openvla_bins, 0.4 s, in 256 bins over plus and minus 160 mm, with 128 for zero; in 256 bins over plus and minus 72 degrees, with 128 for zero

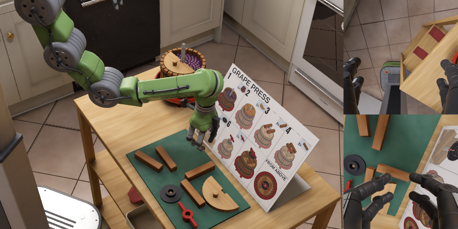R 99 85 1587, -1 70 71, 61 -56 56, 28, tips 18 -22 146, 18 22 146, -18 22 147, -18 -21 146. L -276 -447 1923, -1 71 71, 92 28 -26, 126, tips 18 74 147, 18 -74 147, -18 -74 147, -18 74 147. Base. Camera 1328, 1 -71 -71

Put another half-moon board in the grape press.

145 184 97 127 168 169 57 128 128 128 128 128 128 128 128 128 128 128 128 128 128 128 128 128 128 255 128 128 128 128 128 128 128 128 128 128 128 128 128 128 128
